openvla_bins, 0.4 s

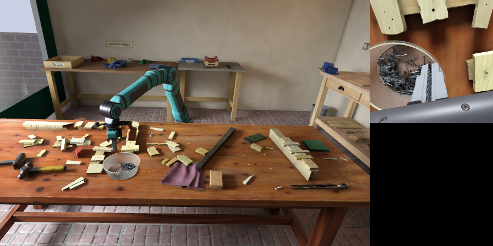R -374 136 1241, -4 90 44, -15 -44 89, 4. Base. Camera 1543, 4 -90 -44

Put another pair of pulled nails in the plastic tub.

141 173 113 128 130 129 11 128 128 128
